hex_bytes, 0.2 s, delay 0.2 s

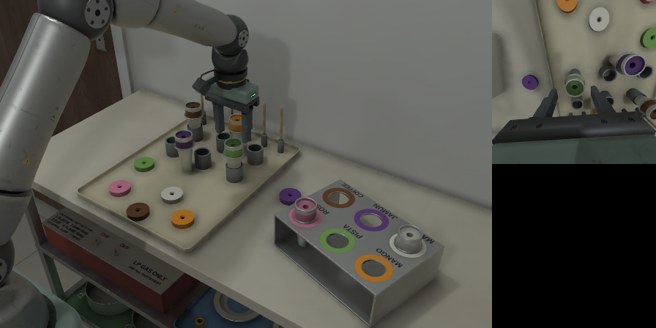R -39 602 985, 0 100 0, -81 0 59, 62. Base. Camera 735, -1 57 82, 100 2 0

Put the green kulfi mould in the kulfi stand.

800800800800800800700800800800
